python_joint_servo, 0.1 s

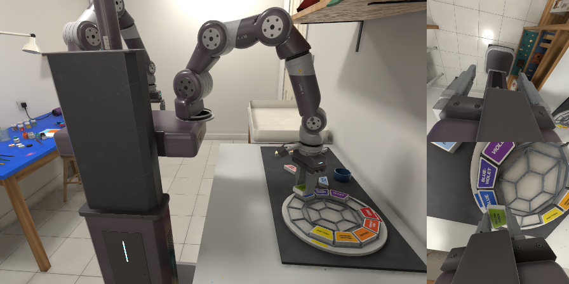R joints 104 33 38 90 1 20 -41, -30 -549 905, 1 1 -100, -90 -44 -1, 36. L joints -22 14 23 118 0 25 22, 342 71 1023, 0 0 -100, 0 -100 0, 94. Torso joints 794. Base. Camera -718 -346 1342, 92 12 -38, 11 -99 -4
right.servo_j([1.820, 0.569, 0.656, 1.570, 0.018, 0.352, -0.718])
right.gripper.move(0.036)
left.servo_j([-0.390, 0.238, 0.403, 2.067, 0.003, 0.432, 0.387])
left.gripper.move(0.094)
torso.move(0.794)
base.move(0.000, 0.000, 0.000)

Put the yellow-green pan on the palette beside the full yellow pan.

right.servo_j([1.891, 0.580, 0.649, 1.557, 0.006, 0.365, -1.179])
right.gripper.move(0.026)
left.servo_j([-0.391, 0.238, 0.404, 2.067, 0.003, 0.432, 0.388])
